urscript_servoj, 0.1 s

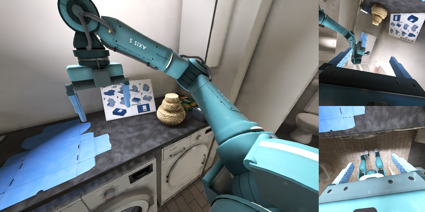R joints 111 28 -72 94 -68 115 -106, 404 -102 353, 0 0 -100, 0 -100 0, 110. L joints 46 80 -29 126 -29 37 -46, 387 155 374, 28 -96 -7, 95 29 -11, 110. Torso joints 479. Base. Head -38 28. Camera 101 -56 505, 70 -54 -47, -61 -79 0
servoj([1.9293, 0.4831, -1.2615, 1.6438, -1.1847, 2.0005, -1.8441]) # right
rq_move(0) # right
servoj([0.8102, 1.4037, -0.5082, 2.2035, -0.4987, 0.6531, -0.8010]) # left
rq_move(0) # left
set_torso([0.479])
set_base([0.000, 0.000, 0.0000])
set_head([-0.6616, 0.4903])

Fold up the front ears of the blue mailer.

servoj([1.9233, 0.4863, -1.2635, 1.6527, -1.1886, 1.9945, -1.8421]) # right
servoj([0.8720, 1.3486, -0.6021, 2.2142, -0.7630, 0.8243, -1.0288]) # left
set_torso([0.482])
